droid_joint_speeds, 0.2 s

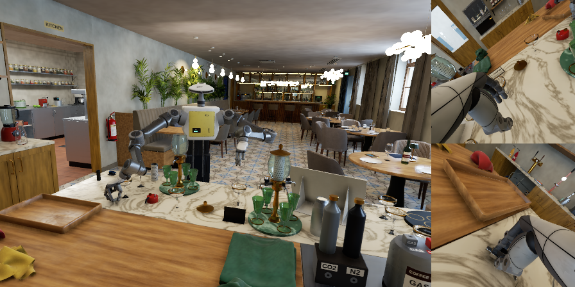R joints 46 56 -63 62 44 -80 117, 663 -623 25, 0 1 -100, -4 -100 -1, 19, tips 15 28 134, 26 55 136, 7 71 135, -11 47 60. L joints 43 59 -47 129 46 -73 47, 590 189 214, 0 0 -100, -90 43 1, 42, tips 14 -22 134, 26 -80 135, 6 -80 135, -11 -44 71. Torso joints 782. Base. Camera 2221 -335 702, -96 21 -21, 21 98 3

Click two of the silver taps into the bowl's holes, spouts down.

[0.01, -0.10, 0.13, -0.29, 0.13, -0.29, 0.34, 0.96, 0.000, 0.000, 0.000, 0.000, 0.000, 0.000, 0.000, 0.000, 0.000, 0.000, 0.000, 0.000, 0.00, 0.00, 0.00, 0.00, 0.00, 0.00, 0.00, 0.59, 0.000, 0.000, 0.000, 0.000, 0.000, 0.000, 0.000, 0.000, 0.000, 0.000, 0.000, 0.000, 0.000, 0.000, 0.000, 0.00]
